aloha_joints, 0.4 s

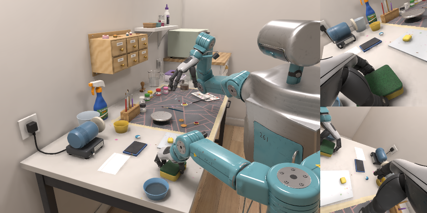R joints -6 69 90 140 105 -115 33, 306 -406 991, 0 0 -100, 100 0 0, 96, tips 15 -12 123, 21 106 124, 4 106 125. L joints 96 6 -90 86 80 -47 31, 488 -157 770, -30 -19 -93, -56 83 1, 54, tips 15 -10 125, 21 -79 126, 4 -78 125. Torso joints 130. Camera 814 469 1293, -37 -85 -37, -92 40 0
[1.680, 0.108, -1.575, 1.509, 1.391, -0.812, 0.542, 0.56, 0.015, -0.010, 0.125, 0.021, -0.079, 0.126, 0.004, -0.078, 0.125, -0.098, 1.206, 1.565, 2.449, 1.833, -2.008, 0.569, 1.00, 0.015, -0.012, 0.123, 0.021, 0.106, 0.124, 0.004, 0.106, 0.125, 0.130]

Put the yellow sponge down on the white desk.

[1.744, -0.046, -1.563, 1.341, 1.408, -0.832, 0.606, 0.40, 0.015, -0.014, 0.125, 0.021, -0.077, 0.126, 0.004, -0.077, 0.126, -0.097, 1.205, 1.565, 2.447, 1.834, -2.009, 0.567, 1.00, 0.015, -0.012, 0.123, 0.021, 0.106, 0.124, 0.004, 0.106, 0.125, 0.130]
